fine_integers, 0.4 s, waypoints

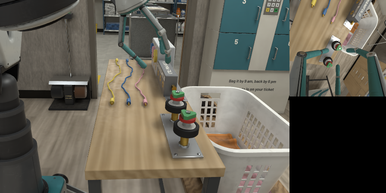R 506 -101 212, 46 10 -88, 89 1 46, 70, tips 0 -42 199, 35 20 199, -36 21 200. Camera 436 -739 379, 6 91 -41, 100 -4 4
50615,-10088,21205,19511,20261,5785,6992,0,-4167,19947,3536,2028,19937,-3596,2101,19986

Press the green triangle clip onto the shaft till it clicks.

done
